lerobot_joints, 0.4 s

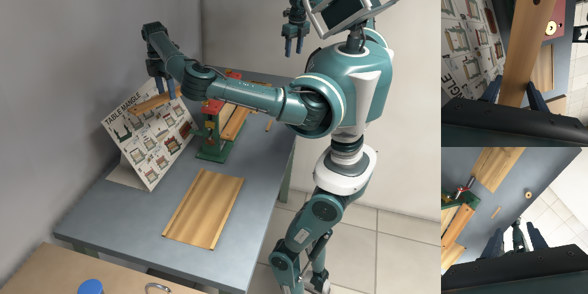R joints 119 72 -97 126 -71 102 76, 335 -288 307, 0 0 -100, -35 -94 0, 50. L joints 106 34 -99 63 -74 106 108, 542 260 301, -18 2 -98, -96 20 18, 52. Torso joints 480. Base. Camera -259 1109 952, 45 -66 -61, -83 -56 0
{"right_j1.pos": 118.7, "right_j2.pos": 72.0, "right_j3.pos": -96.6, "right_j4.pos": 125.7, "right_j5.pos": -70.5, "right_j6.pos": 101.5, "right_j7.pos": 75.7, "right_grip.pos": 46, "left_j1.pos": 106.4, "left_j2.pos": 33.5, "left_j3.pos": -98.8, "left_j4.pos": 63.2, "left_j5.pos": -73.9, "left_j6.pos": 105.8, "left_j7.pos": 108.2, "left_grip.pos": 47, "t1.pos": 480.4, "forward.pos": 0.0, "left.pos": 0.0, "turn_left.pos": 0.0}

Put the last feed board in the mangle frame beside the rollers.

{"right_j1.pos": 118.6, "right_j2.pos": 72.0, "right_j3.pos": -96.6, "right_j4.pos": 125.6, "right_j5.pos": -70.5, "right_j6.pos": 101.5, "right_j7.pos": 75.6, "right_grip.pos": 46, "left_j1.pos": 100.2, "left_j2.pos": 26.1, "left_j3.pos": -98.9, "left_j4.pos": 66.8, "left_j5.pos": -71.2, "left_j6.pos": 97.9, "left_j7.pos": 135.6, "left_grip.pos": 37, "t1.pos": 480.4, "forward.pos": 0.0, "left.pos": 0.0, "turn_left.pos": 0.0}
